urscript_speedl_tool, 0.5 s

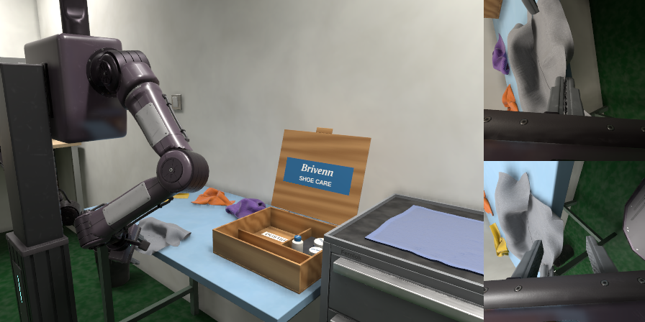R -328 506 1004, 16 65 74, -20 76 -62, 58. L -394 508 1098, 76 57 30, -53 82 -21, 2. Base. Camera 523, 0 21 98, 100 0 0

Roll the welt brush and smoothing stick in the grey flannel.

speedl(in_tool([-0.003, -0.015, 0.085, 0.17, 0.13, 0.01]), a=5) # right
rq_move(121) # right
speedl(in_tool([-0.001, 0.000, 0.000, 0.00, 0.00, 0.00]), a=5) # left
rq_move(255) # left
set_base([0.000, 0.000, 0.000])
